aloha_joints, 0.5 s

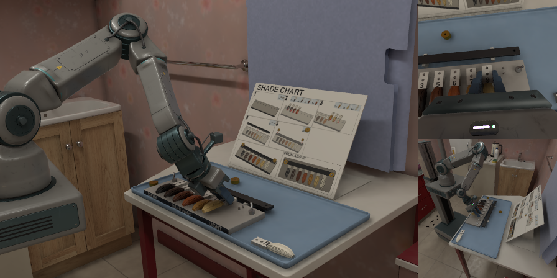R joints -22 64 -56 131 -50 -69 -132, 522 -138 49, 62 9 -78, 15 -99 1, 23. Torso joints 541. Base. Camera -50 -1037 510, 49 83 -27, 85 -52 -5
[-0.389, 1.123, -0.973, 2.294, -0.869, -1.201, -2.299, 0.21, 0.541, 0.000, 0.000, 0.000]

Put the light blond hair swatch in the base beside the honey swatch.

[-0.379, 1.145, -0.954, 2.286, -0.845, -1.207, -2.310, 0.12, 0.541, 0.000, 0.000, 0.000]
